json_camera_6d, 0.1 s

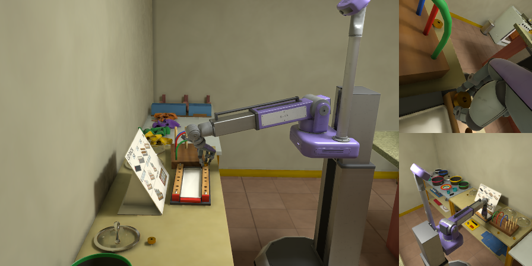R 32 163 2056, -2 95 30, 72 -19 67, 22, tips 14 27 122, 25 62 123, 6 66 123, -8 29 64, -17 31 56. Base. Camera 1659, 2 -96 -29
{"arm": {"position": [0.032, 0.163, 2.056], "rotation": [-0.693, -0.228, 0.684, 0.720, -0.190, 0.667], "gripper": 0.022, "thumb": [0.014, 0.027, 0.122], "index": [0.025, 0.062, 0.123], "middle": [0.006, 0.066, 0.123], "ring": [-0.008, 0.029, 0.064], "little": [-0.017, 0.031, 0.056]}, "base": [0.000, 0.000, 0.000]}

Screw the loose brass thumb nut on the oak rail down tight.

{"arm": {"position": [0.032, 0.164, 2.056], "rotation": [-0.781, -0.202, 0.591, 0.624, -0.219, 0.750], "gripper": 0.022, "thumb": [0.014, 0.026, 0.122], "index": [0.025, 0.063, 0.123], "middle": [0.006, 0.067, 0.123], "ring": [-0.009, 0.029, 0.064], "little": [-0.016, 0.031, 0.057]}, "base": [0.000, 0.000, 0.000]}
